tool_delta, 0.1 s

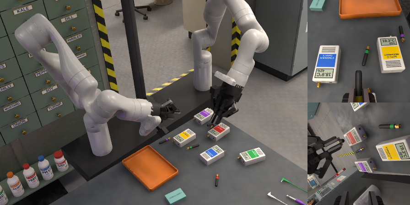R -17 808 1003, 62 58 53, -70 71 4, 25. L 147 872 1038, -49 80 -35, -56 3 83, 8. Camera 971, -6 60 80, 100 10 0

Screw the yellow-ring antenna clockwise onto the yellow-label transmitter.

R500499500500500485500 L521518503502510497492
